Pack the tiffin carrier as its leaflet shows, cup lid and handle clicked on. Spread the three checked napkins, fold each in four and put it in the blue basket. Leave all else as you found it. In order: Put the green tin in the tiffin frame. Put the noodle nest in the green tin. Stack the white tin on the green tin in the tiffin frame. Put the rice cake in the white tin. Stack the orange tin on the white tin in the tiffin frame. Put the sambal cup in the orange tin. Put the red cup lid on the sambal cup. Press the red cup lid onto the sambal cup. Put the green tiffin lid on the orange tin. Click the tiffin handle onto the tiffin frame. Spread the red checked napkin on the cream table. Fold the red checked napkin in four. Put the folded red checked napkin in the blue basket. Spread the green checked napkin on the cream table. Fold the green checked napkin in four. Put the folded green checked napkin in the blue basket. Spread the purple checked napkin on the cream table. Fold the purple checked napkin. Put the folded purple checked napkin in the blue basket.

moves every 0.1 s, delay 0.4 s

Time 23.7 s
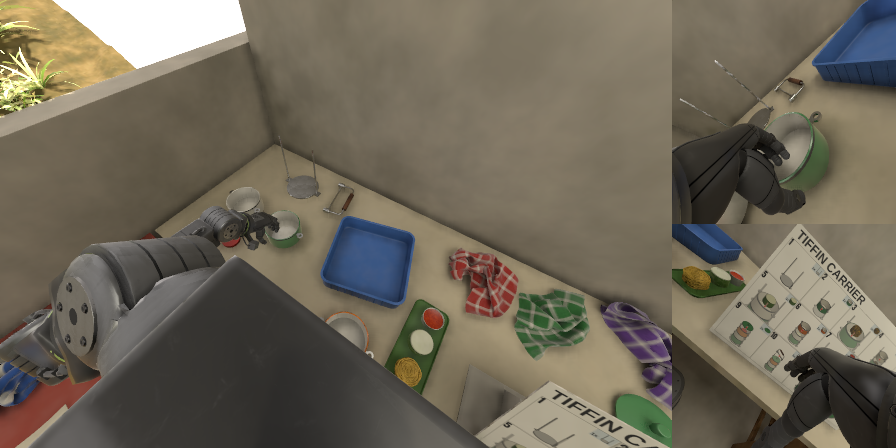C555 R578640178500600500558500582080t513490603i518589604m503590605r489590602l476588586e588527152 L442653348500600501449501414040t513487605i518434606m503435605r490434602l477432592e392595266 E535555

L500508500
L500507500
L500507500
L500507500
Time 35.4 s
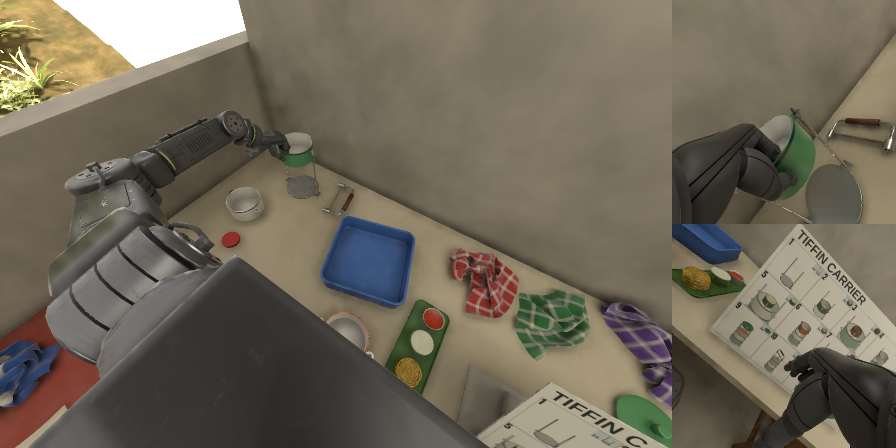C555 R578640178500600500558500582080t513490603i518589604m503590605r489590602l476588586e588526152 L452623405515598512424520438000t514467603i517458605m506458603r490457602l478452591e401573319 E535555

L500502499
hold
hold
hold
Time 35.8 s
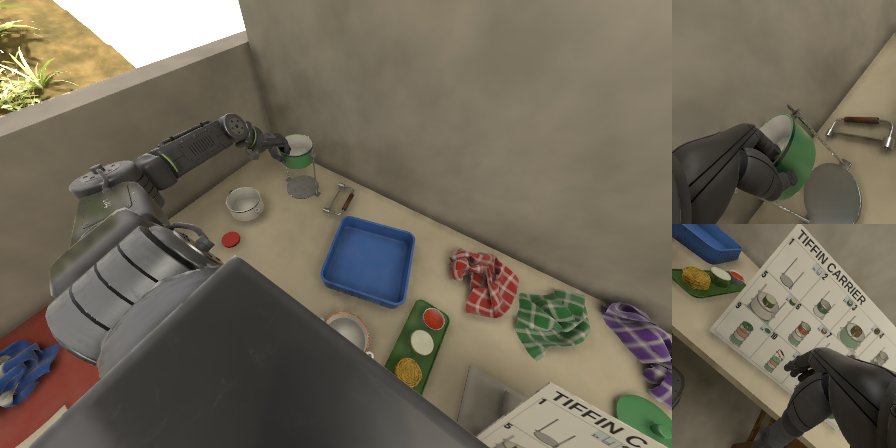C555 R578640178500600500558500582080t513490603i518589604m503590605r489590602l476588586e588526152 L452625405515598512424520438000t514467603i517458605m506458603r490457602l478452591e402574319 E535555

L500502499
L500506499
L500512499
L500516500
L500518500
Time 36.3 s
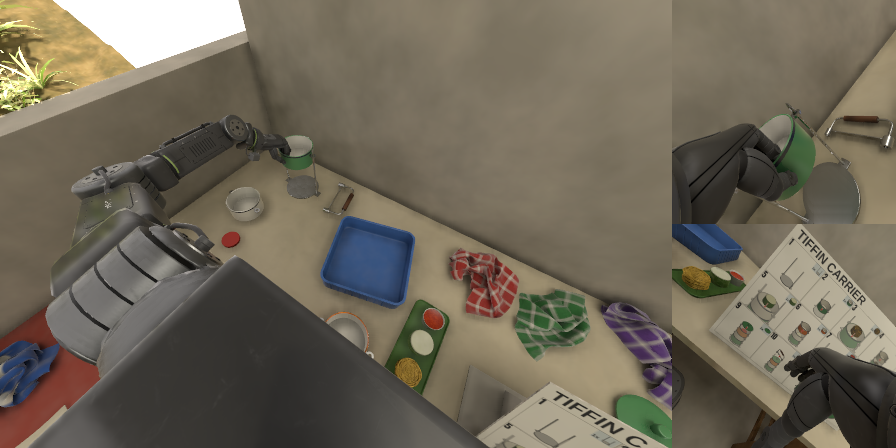C555 R578640178500600500558500582080t513490603i518589604m503590605r489590602l476588586e588526152 L452625405515598512424520438000t514467603i517458605m506458603r490457602l478452591e402574319 E535555

L500519499
L500519499
L500520499
L500519499
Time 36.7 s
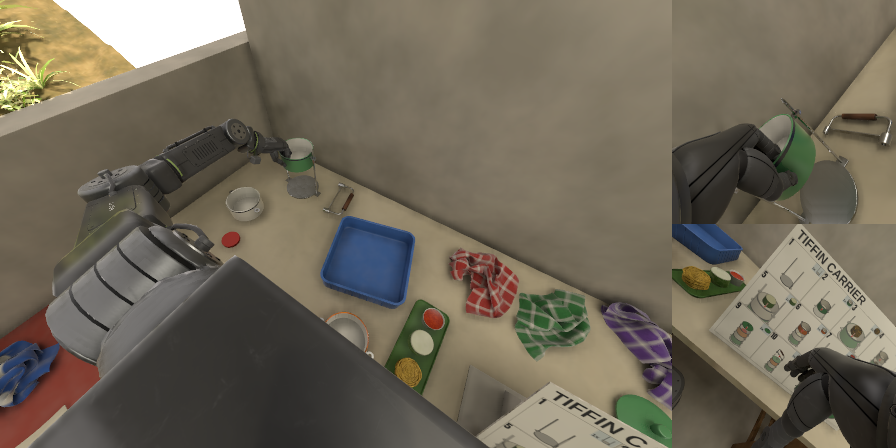C555 R578640178500600500558500582080t513490603i518589604m503590605r489590602l476588586e588526152 L452630405516598512424520438000t514467603i517458605m506458603r490457602l478452591e403578319 E535555

L500520499500501500500
L500519499
L500520499
L500519499
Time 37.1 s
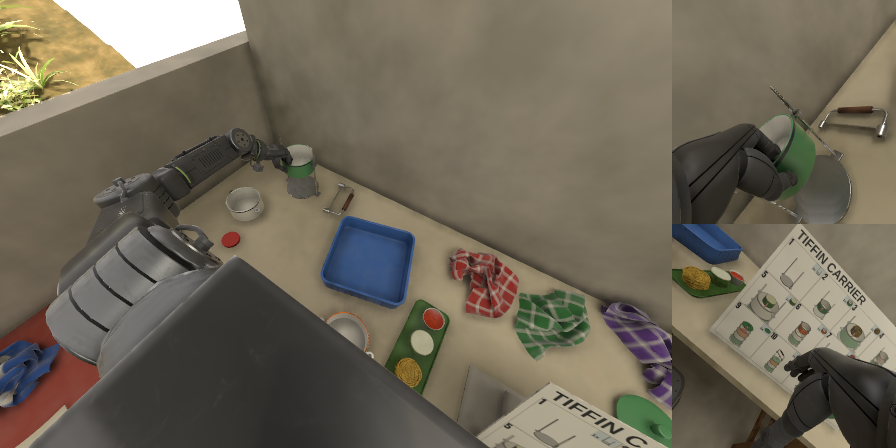C555 R578640178500600500558500582080t513490603i518589604m503590605r489590602l476588586e588526152 L452636405516598512424520438000t514467603i517458605m506458603r490457602l478452591e406582319 E535555

L500519499
L500519499
L500520499
L500520499
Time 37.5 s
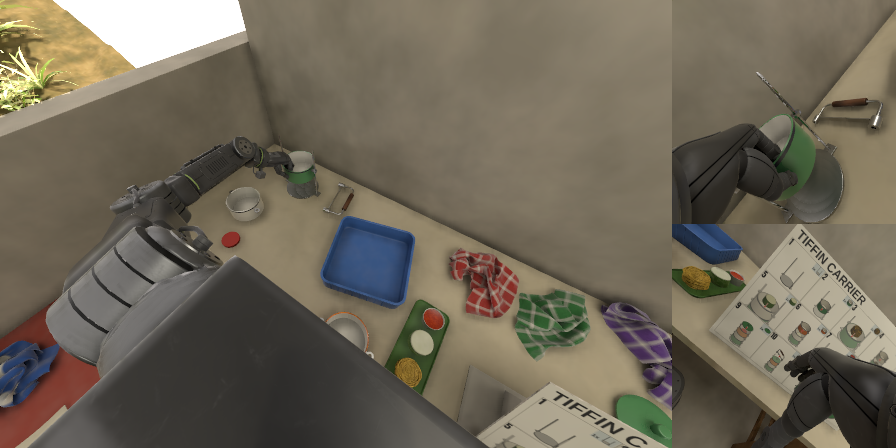C555 R578640178500600500558500582080t513490603i518589604m503590605r489590602l476588586e588526152 L452644405516598512424519439000t514467603i517458605m506458603r490457602l478452591e409587319 E535555

L500519499
L500516499
L500512499
hold
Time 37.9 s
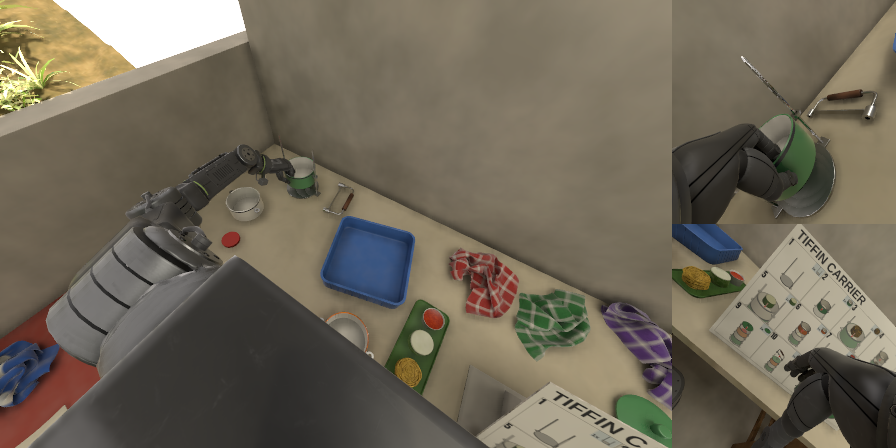C555 R578640178500600500558500582080t513490603i518589604m503590605r489590602l476588586e588526152 L452650405516598512424519439000t514467603i517458605m506458603r490457602l478452591e413591319 E535555

L500502499
hold
hold
hold
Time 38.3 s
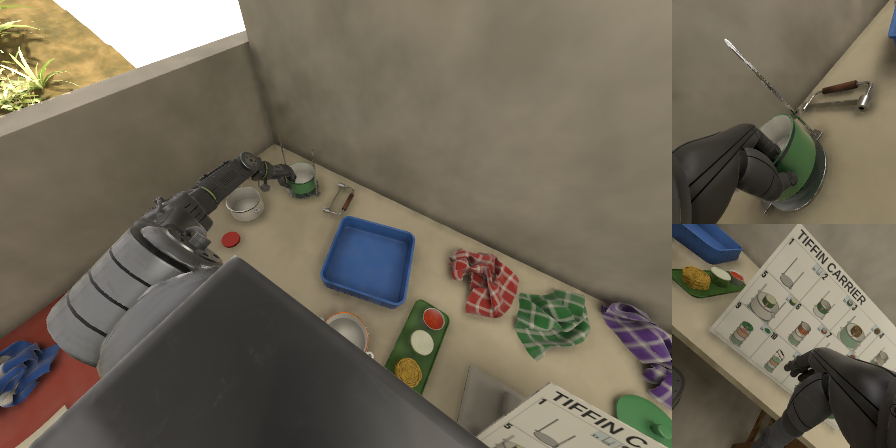C555 R578640178500600500558500582080t513490603i518589604m503590605r489590602l476588586e588526152 L452656405516598512424519439000t514467603i517458605m506458603r490457602l478452591e416593319 E535555

hold
L499500500t500466479m499509495r500504498
L499501500
L500502500501500500500m500507496
L500502499m502500500
L500503499m501501500
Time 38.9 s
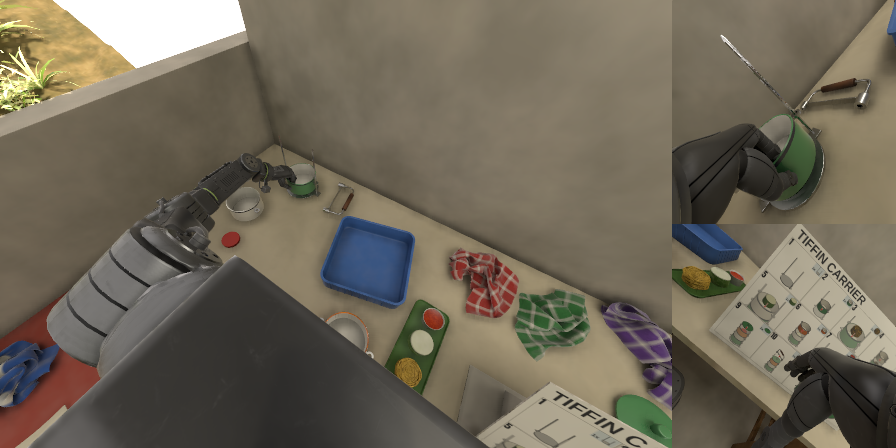C555 R578640178500600500558500582080t513490603i518589604m503590605r489590602l476588586e588526152 L452657405515598512424519439000t514467603i517458605m505458603r490457602l478452591e416594319 E535555

L499503499m500506497
L500503499
L500503499
L500503499
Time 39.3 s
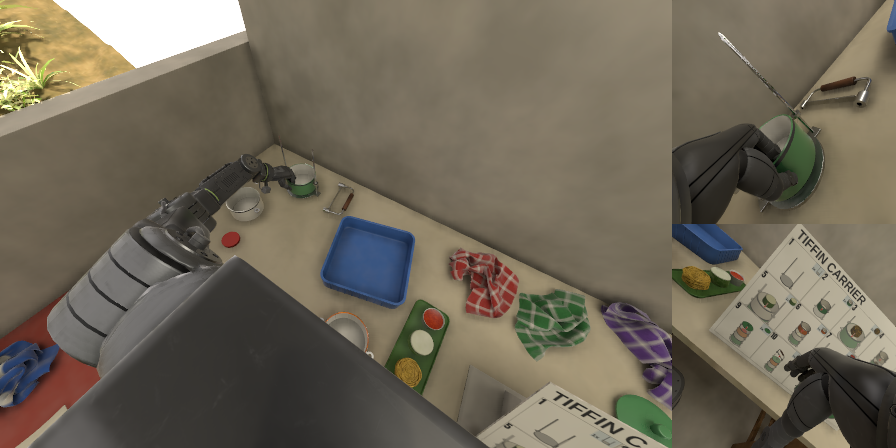C555 R578640178500600500558500582080t513490603i518589604m503590605r489590602l476588586e588526152 L452658405515598512423520439000t514467603i517458605m504458604r490458602l478452591e417594319 E535555

L500504499
L500499499
hold
hold
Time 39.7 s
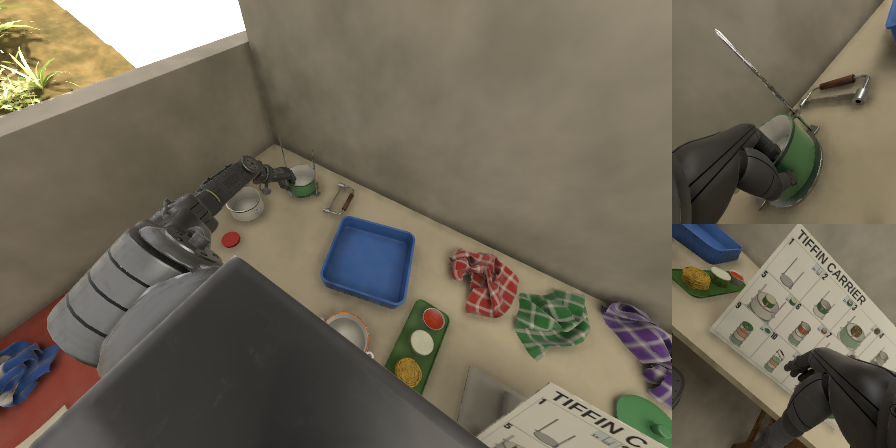C555 R578640178500600500558500582080t513490603i518589604m503590605r489590602l476588586e588526152 L452659406515598513424520439000t514467603i517458605m503458604r490458602l478452591e417595319 E535555

hold
hold
hold
Lt498479490i498517491m500503498r500502499l500501500
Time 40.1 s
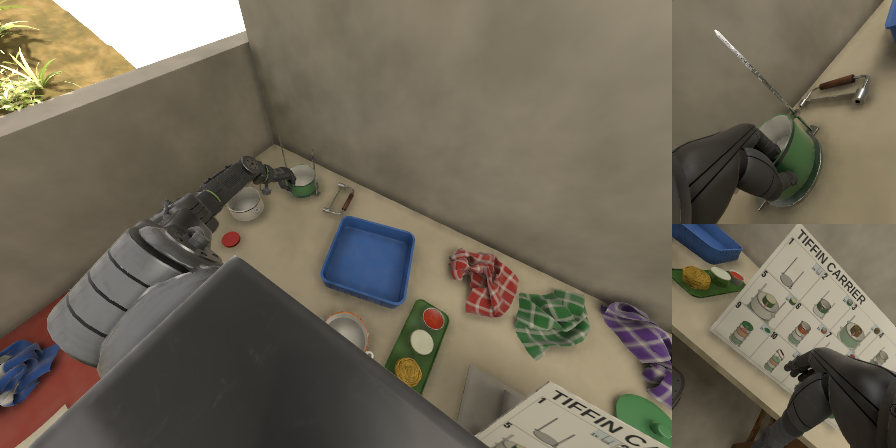C555 R578640178500600500558500582080t513490603i518589604m503590605r489590602l476588586e588526152 L452659405515598513424520439000t514467603i517458605m503458604r490458602l478452591e417595319 E535555

Lt500498500i500502500m500501500r500501500l499500500
Lt500501500i500499500m500499500r500499500l500499500
Lt500501500i499499500m500498500r500498500l500498500
Lt499501499i500498500m500497500r500497500l500497500
Lt499501499i500495500m500497500r500497500l500497500
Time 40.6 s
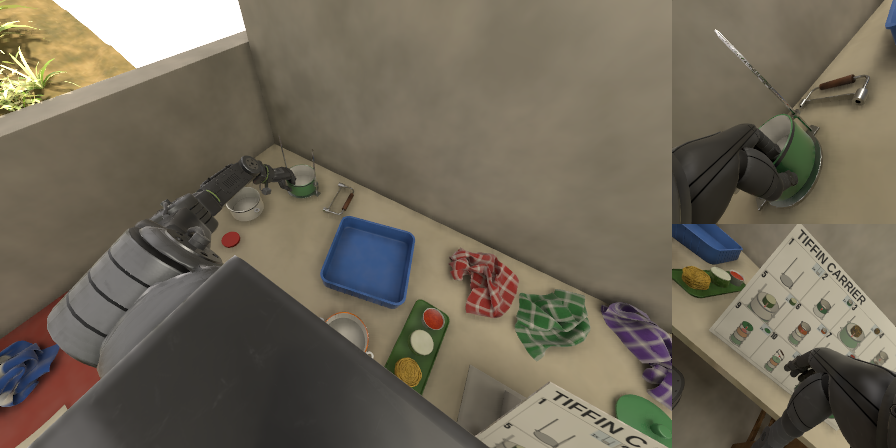C555 R578640178500600500558500582080t513490603i518589604m503590605r489590602l476588586e588526152 L452659405515598512424520439000t515468604i518457606m503458604r489457602l478452591e417595319 E535555

Lt499507500i500487500m500491501r500490500l500492500
Lt498514500i500480498m500486501r500485500l499487501
Li500483498m500486501l499490501
Lt499505501i500492499r500492500
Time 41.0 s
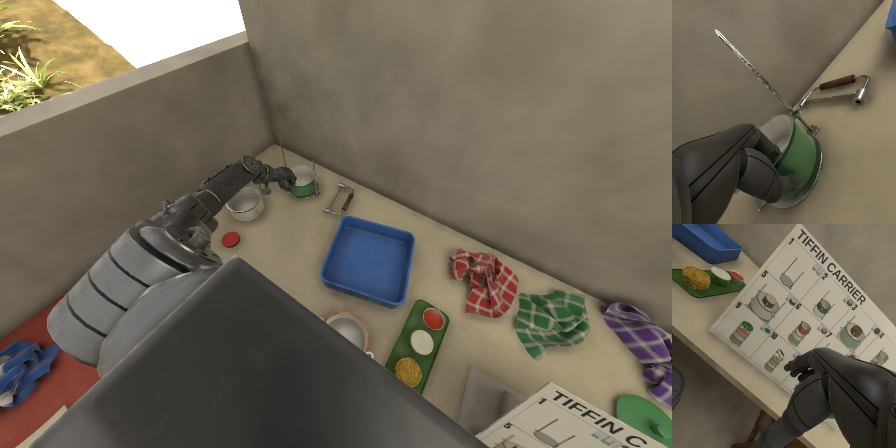C555 R578640178500600500558500582080t513490603i518589604m503590605r489590602l476588586e588526152 L452659405515598512424520439004t514472604i517455606m503455604r489454602l478449591e417595319 E535555

hold
Li500502500
Lt500499500
hold
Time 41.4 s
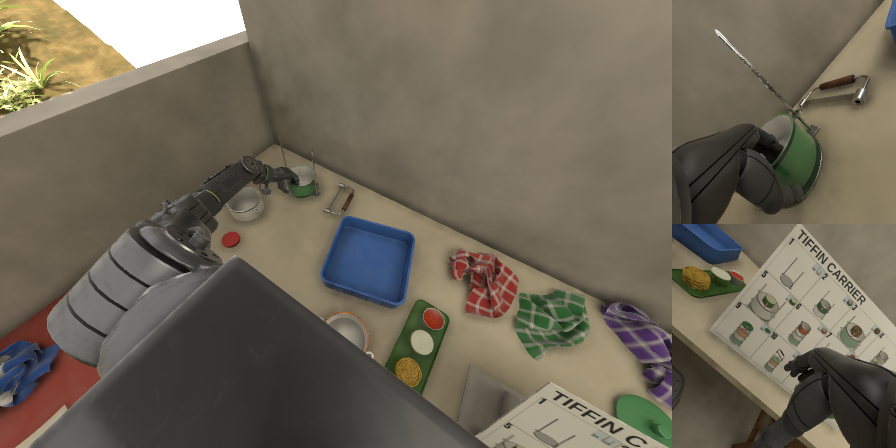C555 R578640178500600500558500582080t513490603i518589604m503590605r489590602l476588586e588526152 L452659405515598513424520439032t513484604i517438605m503441605r489440602l477438592e417595319 E535555

hold
L499493499
L499486499
L498477499
L498470498t500503500i500497500m500497500r500497500l500496500
L498466495499500501500t500508500i500491500m500491500r500491500l500491500
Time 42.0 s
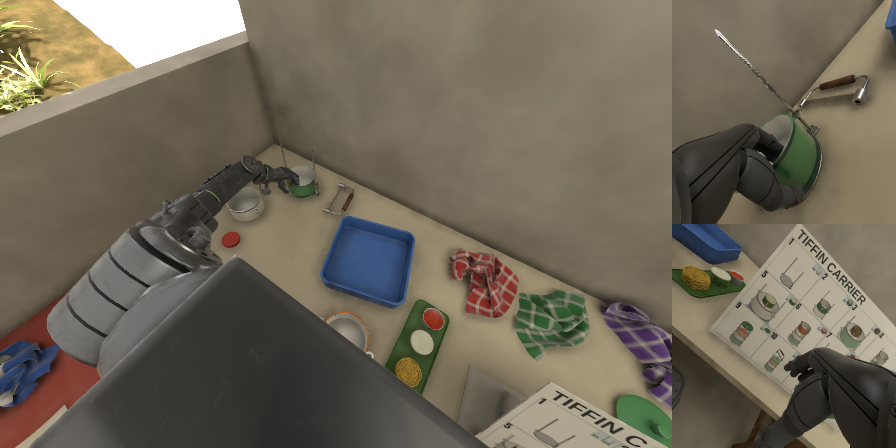C555 R578640178500600500558500582080t513490603i518589604m503590605r489590602l476588586e588526152 L452659405515598513424520439030t513482605i517439605m503440605r489439602l477438592e417595319 E535555

L499467491498500502500t500509500i500491500m500490500r500490500
L501471482497500503500m500493500l500494499
L503477475496500505500
L504480470495500506500
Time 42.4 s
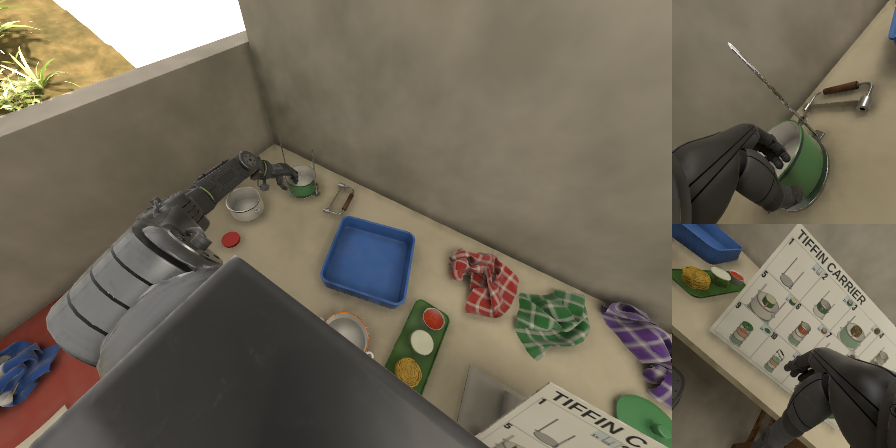C555 R578640178500600500558500582080t513490603i518589604m503590605r489590602l476588586e588526152 L452651405515598513424520439033t513484605i517438605m503438605r489438602l477436592e411590318 E535555

L505482467494501506500l500499500
L505482467494501506500
L505482468494501506500
L505484473495500506500
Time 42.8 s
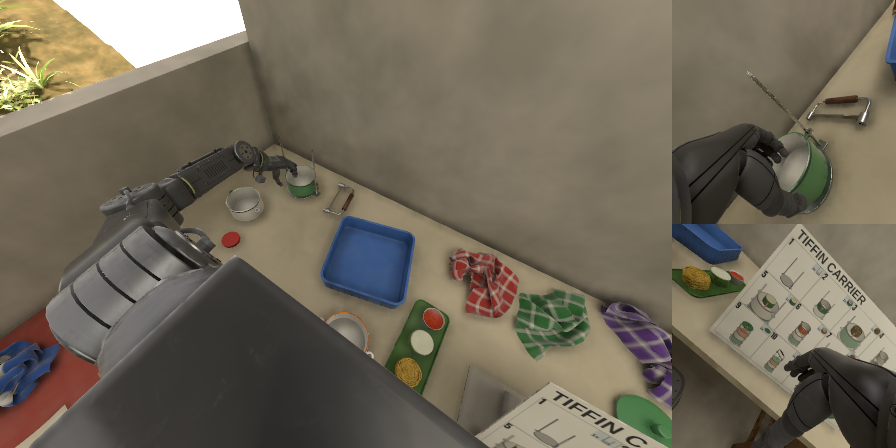C555 R578640178500600500558500582080t513490603i518589604m503590605r489590602l476588586e588526152 L452642399510599510423514438049t513491605i517430605m503430605r489429602l477428592e402580316 E535555

L504488478495500505500
L503493486
hold
hold
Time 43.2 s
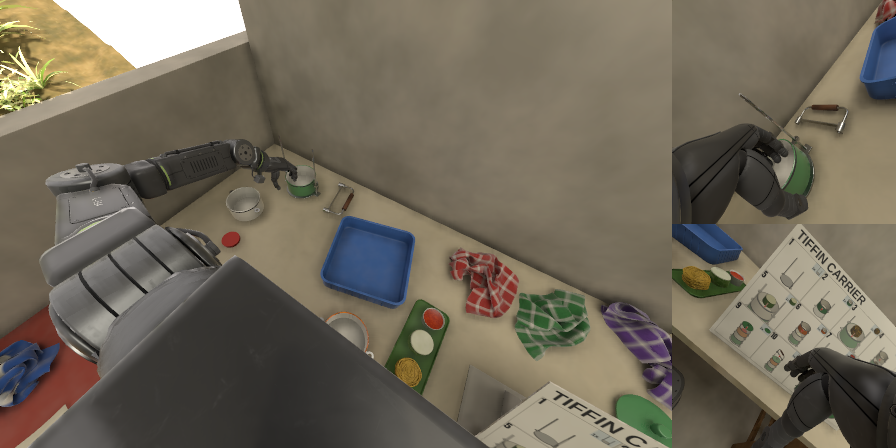C555 R578640178500600500558500582080t513490603i518589604m503590605r489590602l476588586e588526152 L453636389503600504422505438050t513492605i517430605m503429605r489429602l477427592e396565316 E535555

hold
hold
hold
Li500499500
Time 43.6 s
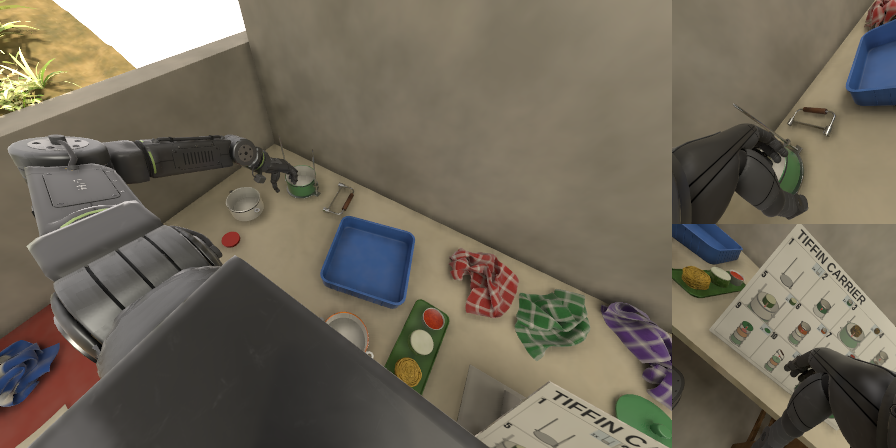C555 R578640178500600500558500582080t513490603i518589604m503590605r489590602l476588586e588526152 L454634384500600500422500437050t513492605i517430605m503429605r489429602l477427592e395559317 E535555

Lt500502500i501497501m500499500r500501500
Lt500508501i501491502m501494501r500513496l501506501
Lt500514500i502485500m501487501r501532481l503526496
Lt500516498i502486498m502484500r502534465l506540477
Li501491498m501487499r503522459l504531464
Li501495499m501493499l503514466
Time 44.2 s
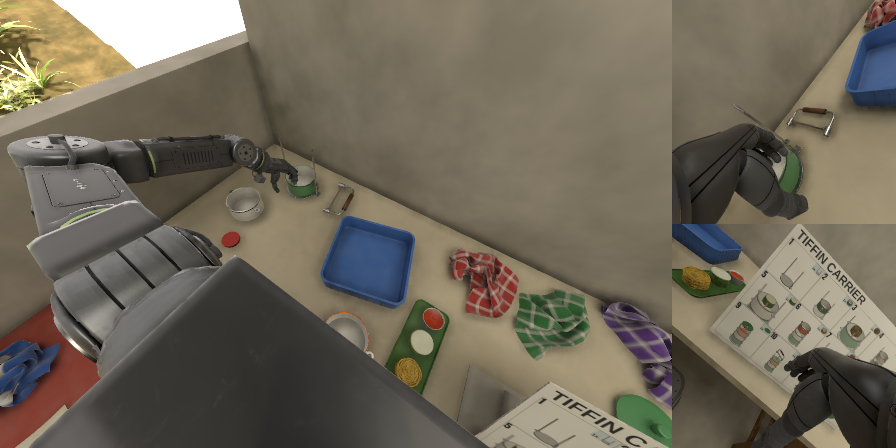C555 R578640178500600500558500582080t513490603i518589604m503590605r489590602l476588586e588526152 L454634384500600500422500437060t513497605i518423607m504426606r489437600l478431592e395559317 E535555

Lr500501488l500501480
Lr500500497l500500494
Ll501500498
Ll501500498
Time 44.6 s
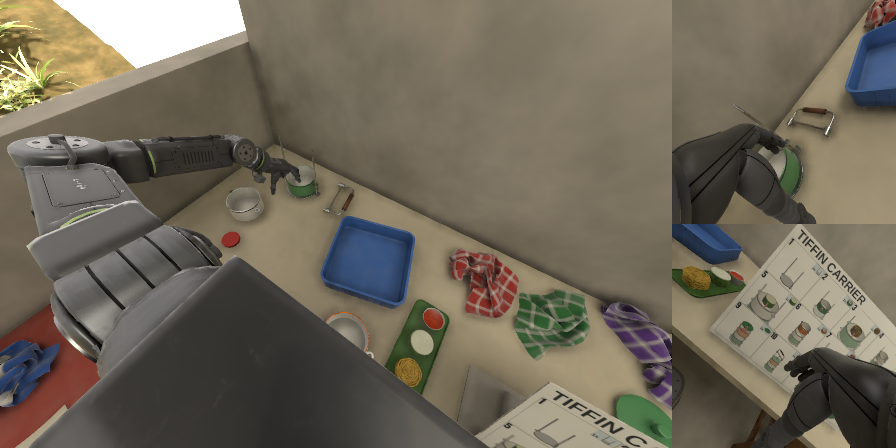C555 R578640178500600500558500582080t513490603i518589604m503590605r489590602l476588586e588526152 L454634384500600500422500437081t512510603i520411604m505411605r492466559l482468559e395559317 E535555

Ll500499498
L500499498
L505499491500502500500
L511499483500505500500
L520499471500508500500
L527498462500510500500
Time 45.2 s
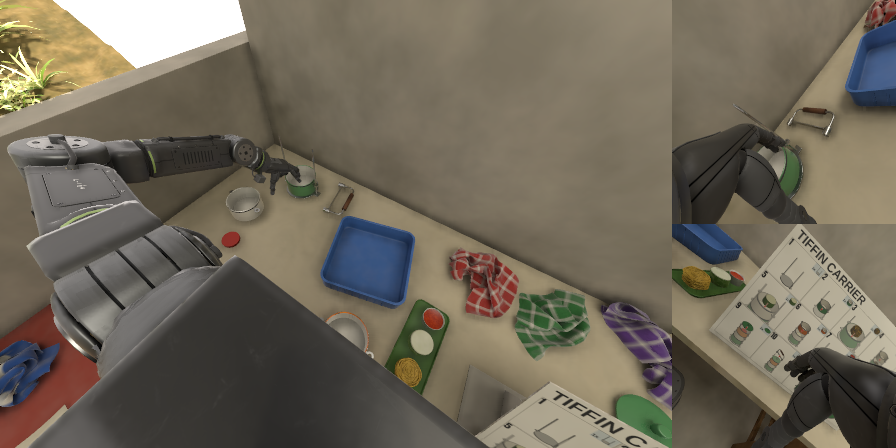C555 R578640178500600500558500582080t513490603i518589604m503590605r489590602l476588586e588526152 L454634384500600500422500437081t512510603i520412605m505411605r492466556l482467551e395559317 E535555

L531498456500511500500
L533498453500512499500
L533498452500512499500
L533498452499512499500
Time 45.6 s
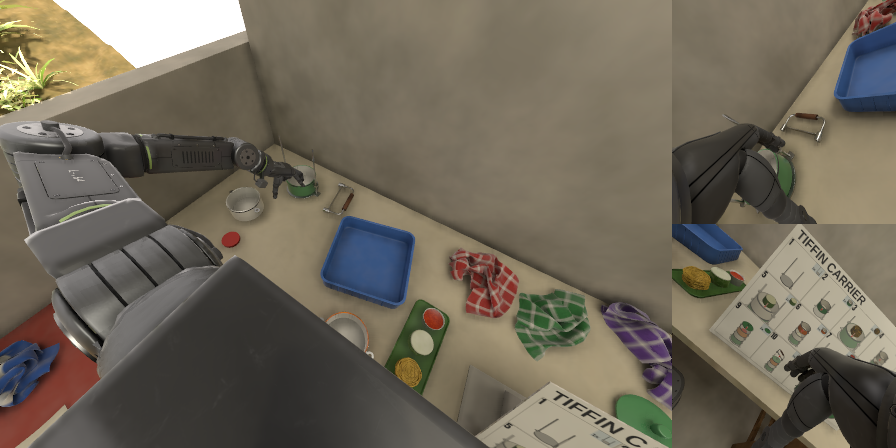C555 R578640178500600500558500582080t513490603i518589604m503590605r489590602l476588586e588526152 L459633376499600500418500443081t512510603i520412605m505411605r492466556l482467551e396552318 E535555

L533498452499512499500
L533497452499512499500
L533498452500512500500
L533498452500512500500
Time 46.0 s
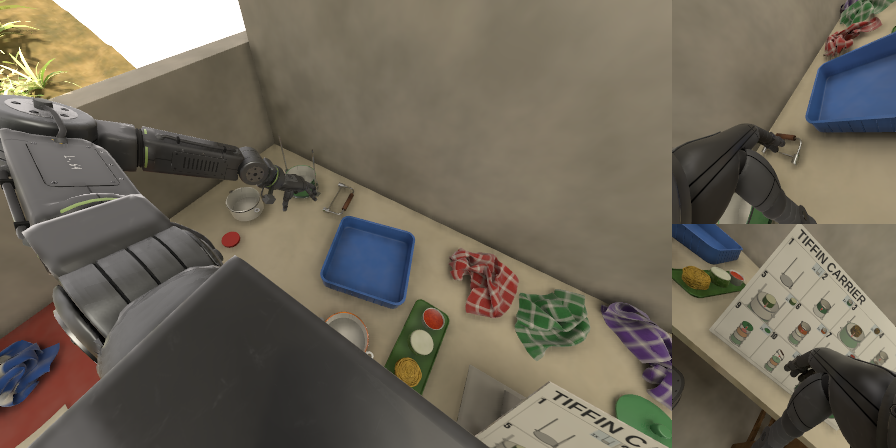C555 R578640178500600500558500582080t513490603i518589604m503590605r489590602l476588586e588526152 L470633361500600501411500455081t513510603i520412605m505411605r492466556l482467551e397547319 E535555

L533498453500513500500
L533497453500513499500
L533497453499513499500
L533497453499512499500
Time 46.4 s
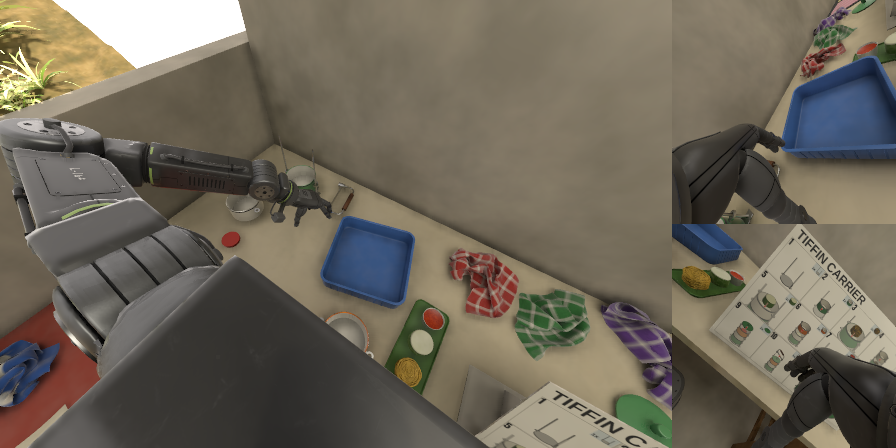C555 R578640178500600500558500582080t513490603i518589604m503590605r489590602l476588586e588526152 L481632345500600500405500468081t513510603i520412605m505411605r492466556l482467551e395558317 E535555

L533498453499512500500
L533499453500512500500
L532500453500512500500
L531502452500511499500
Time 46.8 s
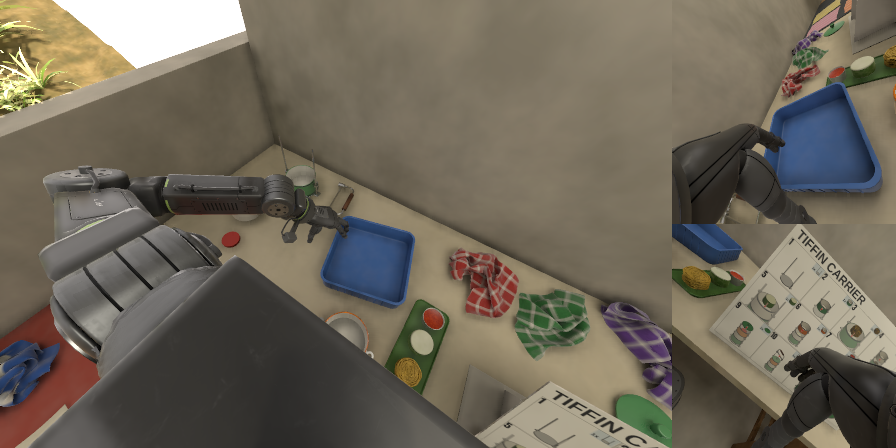C555 R578640178500600500558500582080t513490603i518589604m503590605r489590602l476588586e588526152 L492632329500600500402500482081t513510603i520412605m505411605r492466556l482467551e397575313 E535555

L530504452500511499500
L530506452500511500500
L530506452500511500500
L530506452499510500500
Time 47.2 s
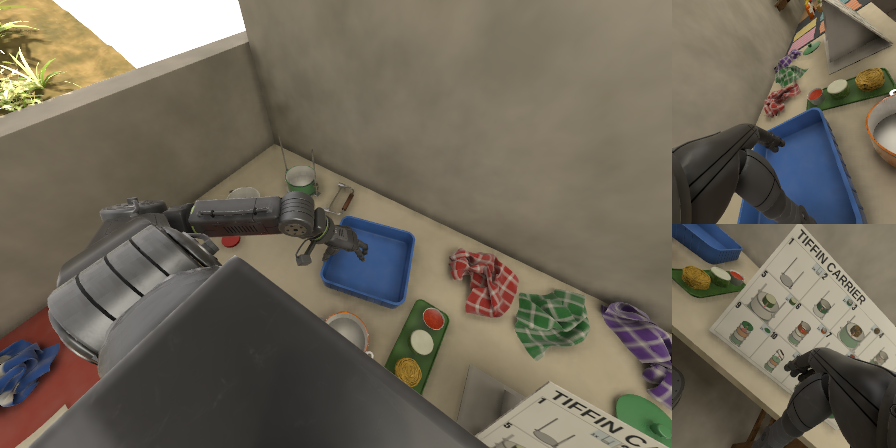C555 R577640178500600500558500582080t513490603i518589604m503590605r489590602l476588586e588526152 L503632313500600500400500495081t513510603i520412605m505411605r492466556l482467551e405592311 E535555

L529506451499510500500e539527497
L529506451499510500500e541519506
L528506452500511499500e543513511
L528507452500511499500e545513508
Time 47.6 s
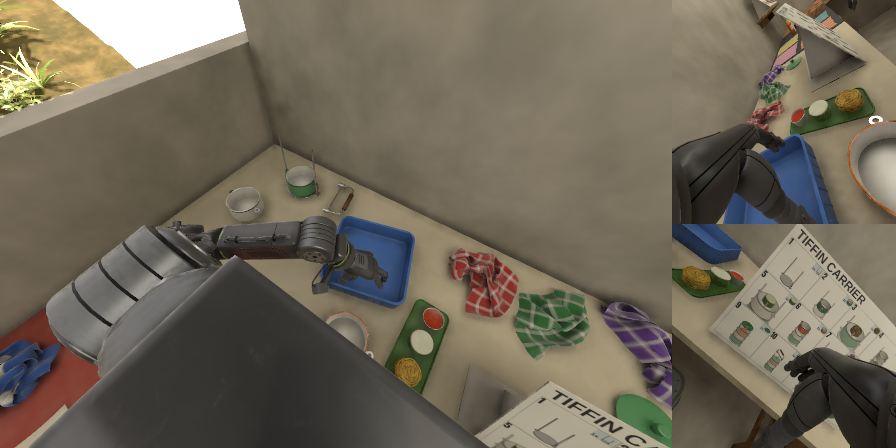C555 R577640178500600500558500582080t513490603i518589604m503590605r489590602l476588586e588526152 L513634297500600500400500508081t513510603i520412605m505411605r492466556l482467551e418606308 E535555

L528507452500511499500e548511507
L529507451499510500500e551509506
L528507452499510500500e553507504
L527507453499510500500e554503504
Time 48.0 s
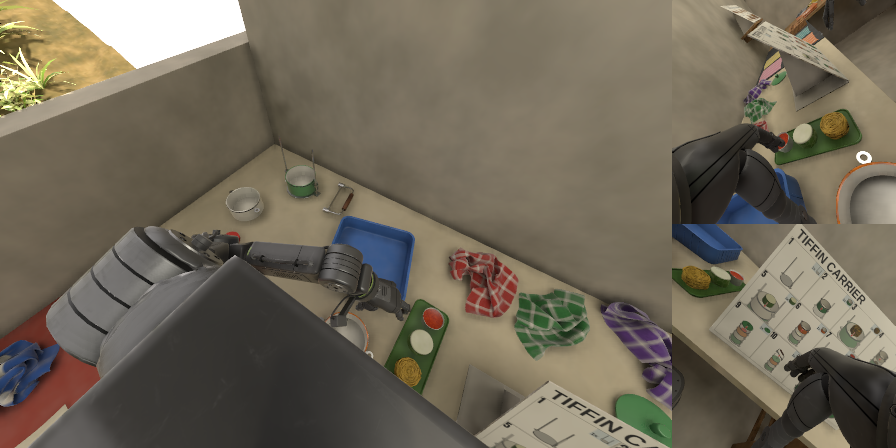C555 R577640178500600500558500582080t513490603i518589604m503590605r489590602l476588586e587526152 L523636281500600501402500520081t513510603i520412605m505411605r492466556l482467551e432612310 E535555

L523506460499509500500e546502500
L518504469499507500500e535502496
L510502482
L504501491
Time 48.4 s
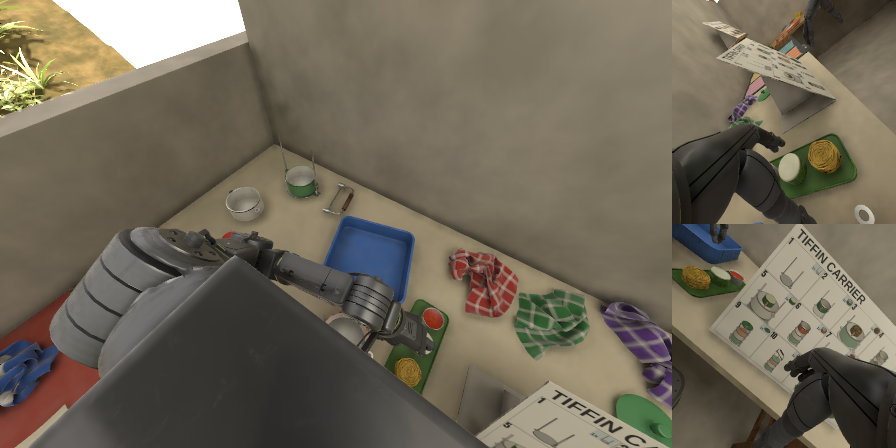C555 R577640178500600500558500582080t513490603i518589604m503590605r489590602l476588586e587526152 L532639265500600500405500531081t513510603i520412605m505411605r492466556l482467551e449615311 E535555

hold
hold
hold
hold
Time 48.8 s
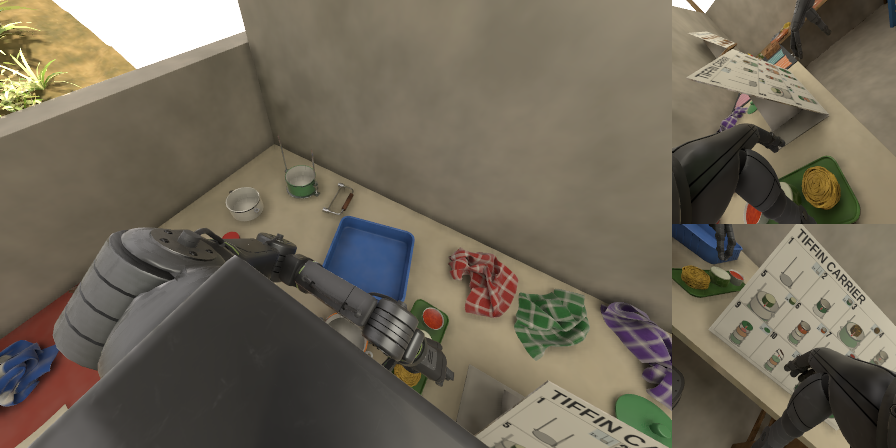C555 R577640178500600500558500582080t513490603i518589604m503590605r489590602l476588586e587526152 L537640257500600500407500537081t513510603i520412605m505411605r492466556l482467551e458616310 E535555

hold
hold
L498500501
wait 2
L499500501
hold
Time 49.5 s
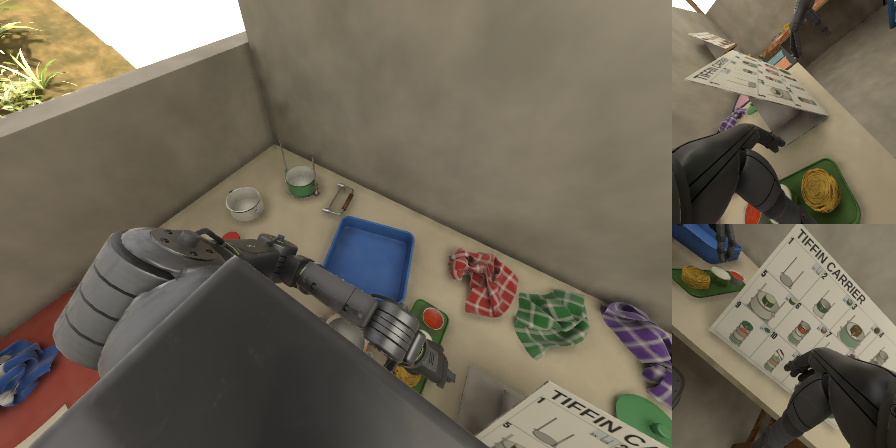C555 R577640178500600500558500582080t513490603i518589604m503590605r489590602l476588586e587526152 L537640256500600500407500537081t513510603i520412605m505411605r492466556l482467551e458616310 E535555

hold
hold
hold
hold
hold
hold
L499500500
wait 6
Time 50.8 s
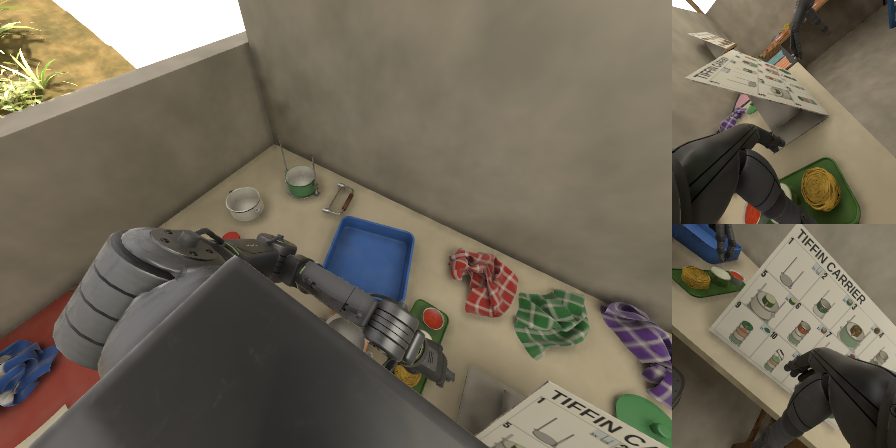C555 R577640178500600500558500582080t513490603i518589604m503590605r489590602l476588586e587526152 L537640257500600500407500537081t513510603i520412605m505411605r492466556l482467551e458616310 E535555

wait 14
L499504500
L499510500
L499517500
L500522500
L500526499
L500527499501500499500
L500528499
L500527499
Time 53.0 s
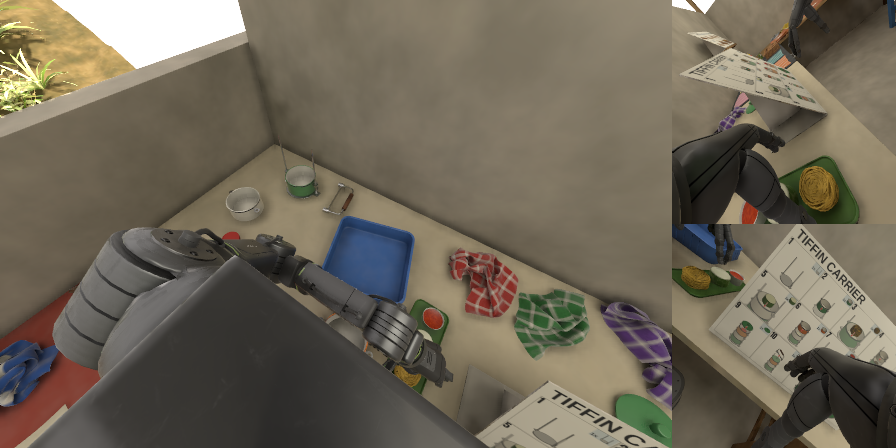C555 R577640178500600500558500582080t513490603i518589604m503590605r489590602l476588586e587526152 L537644257500600500407500537081t513510603i520412605m505411605r492466556l482467551e456616309 E535555

L501527500
L500527500
L500523500
L500518500
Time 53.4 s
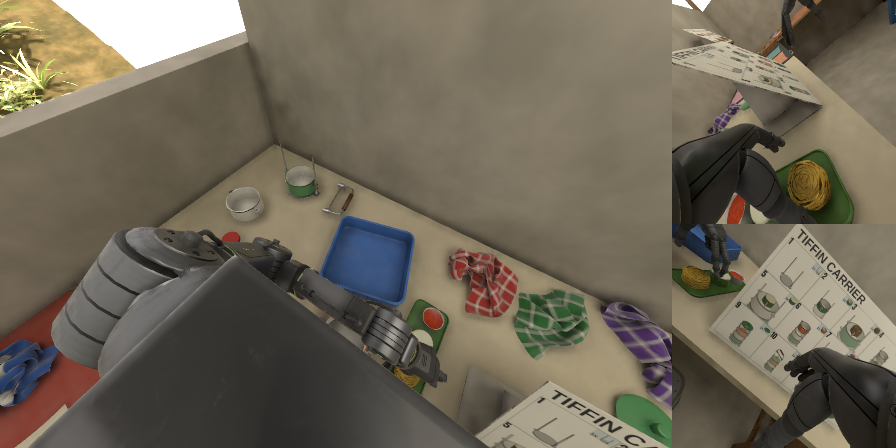C555 R577640178500600500558500582080t513490603i518589604m503590605r489590602l476588586e587526152 L538653256500600500407500537081t513510603i520412605m505411605r492466556l482467551e454617307 E535555

L500511500
hold
hold
hold
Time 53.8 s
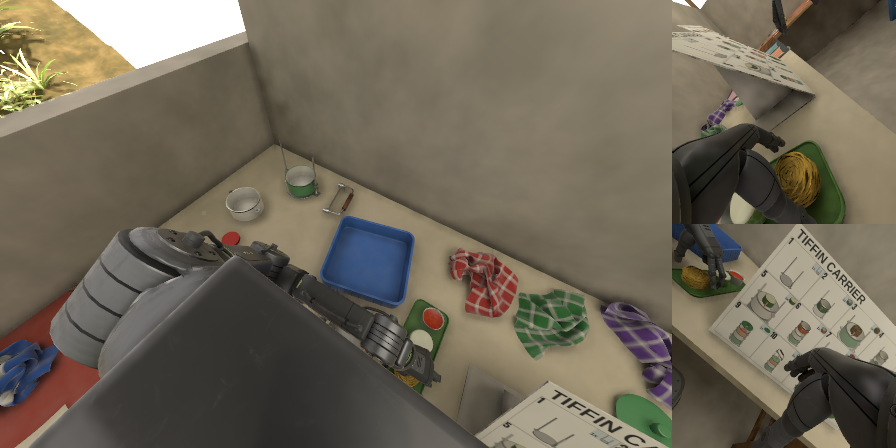C555 R577640178500600500558500582080t513490603i518589604m503590605r489590602l476588586e587526152 L538662256500600500407500537081t513510603i520412605m505411605r492466556l482467551e453618305 E535555

hold
hold
Lt500492502i500503501m500504500
Lt500490502i500505501m500505500
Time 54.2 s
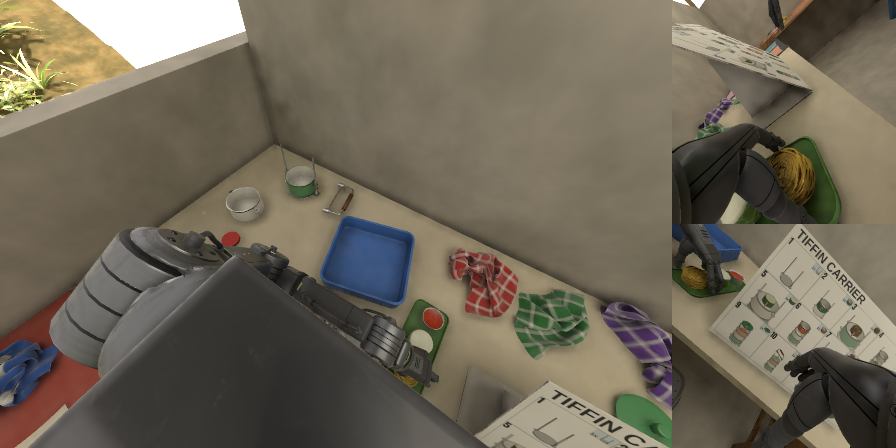C555 R577640178500600500558500582080t513490603i518589604m503590605r489590602l476588586e587526152 L538664256501600500407500537081t513510603i520412605m505411605r492466556l482467551e453619305 E535555

Lt500491501i500505500m500505500
Lt500495500i500502500m500505500
Lt500497500i500499499m500505500
Lt500496500i500497498m500505500
Lt500495500i500497498m500505500
Li500497498m500505500
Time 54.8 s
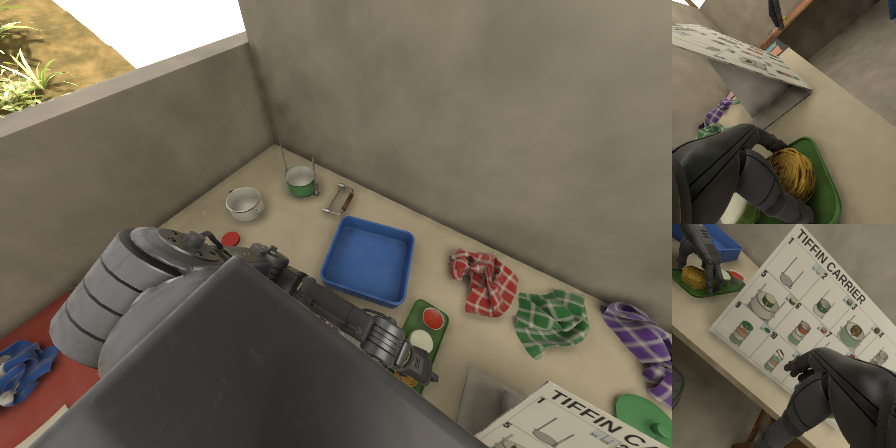C555 R577640178500600500558500582080t513490603i518589604m503590605r489590602l476588586e587526152 L538664256501600500407500537069t513500605i520420607m505417605r492466556l482467551e453619305 E535555

Lt500496500i500492498m500505500
Lt500501500m500505500
Lm500505500
Lt500498500m500501500
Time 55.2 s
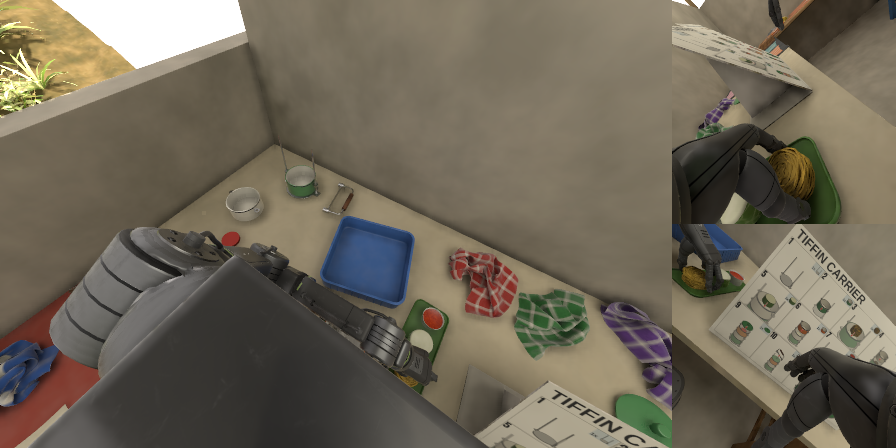C555 R577640178500600500558500582080t513490603i518589604m503590605r489590602l476588586e587526152 L538664256501600500407500537062t513496605i519421607m505423605r492466556l482467551e453619305 E535555

Lt500492500i500502501m500502500r500500498l500500498
Lt500490500i500504501l501500498
Lt500492500m500504500r500500497
Lt500494500m500506500l501500498
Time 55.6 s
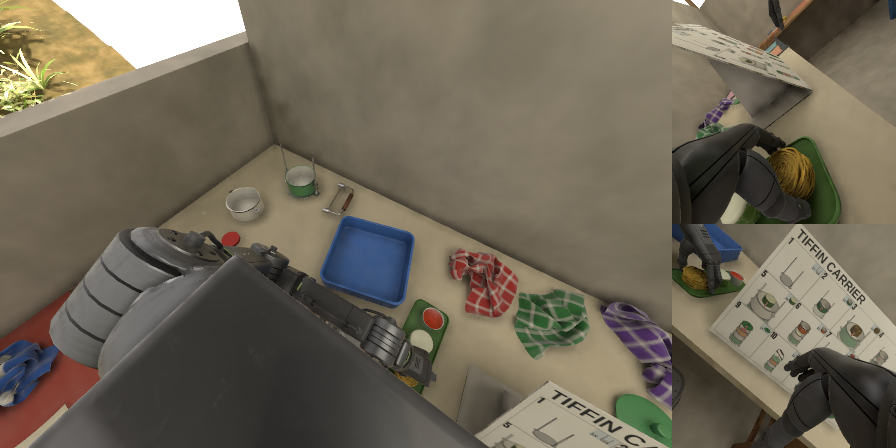C555 R577640178500600500558500582080t513490603i518589604m503590605r489590602l476588586e587526152 L538664256501600500407500537064t513497605i519413605m505427605r492466556l482467551e453619305 E535555

Li500501500m500507499r500500498
Lr500500498l500500498
Lr500500498l500500498
Li500501500r500500498
hold
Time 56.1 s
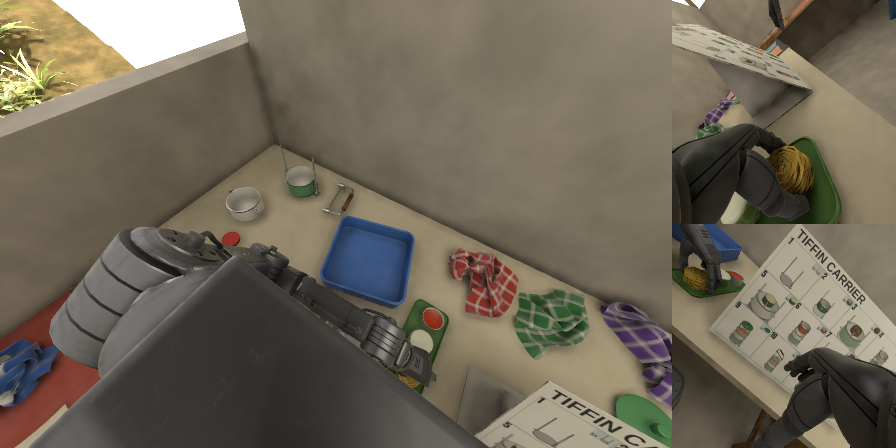C555 R577640178500600500558500582080t513490603i518589604m503590605r489590602l476588586e587526152 L538664256501600500407500537058t513493605i519418606m505427605r492466552l483467547e453619305 E535555

Lt499494499r500499498l500499498
hold
hold
Lt500493500i500501500m500506499r500499499l500499499
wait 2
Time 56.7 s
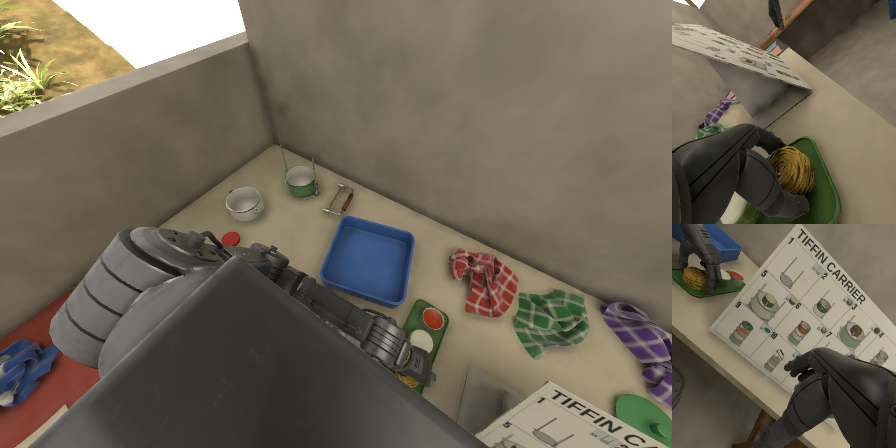C555 R577640178500600500558500582080t513490603i518589604m503590605r489590602l476588586e587526152 L538664256501600500407500537057t513493604i519419606m505427605r492466549l482466544e453619305 E535555

hold
hold
hold
L499497500
